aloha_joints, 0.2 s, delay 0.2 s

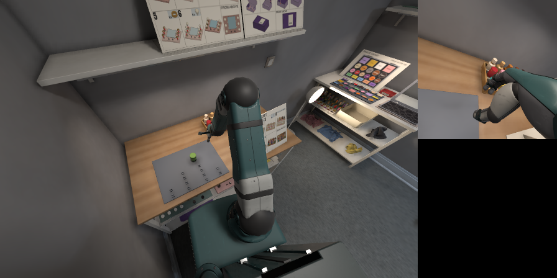R joints 4 39 118 -15 18, 597 -11 124, 5 18 -98, 95 -30 0, 51, tips 15 14 124, 24 80 126, 6 80 126. Torso joints 713. Base. Head -16 51. Camera 13 152 859, 60 -17 -78, -27 -96 0
[0.066, 0.676, 2.065, -0.264, 0.307, 0.53, 0.015, 0.014, 0.124, 0.024, 0.080, 0.126, 0.006, 0.080, 0.126, 0.713, 0.000, 0.000, 0.000, -0.278, 0.897]

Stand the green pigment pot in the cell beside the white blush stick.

[-0.113, 0.590, 2.237, -0.349, 0.276, 0.53, 0.015, 0.014, 0.124, 0.024, 0.080, 0.126, 0.006, 0.081, 0.125, 0.713, 0.000, 0.000, 0.000, -0.277, 0.897]
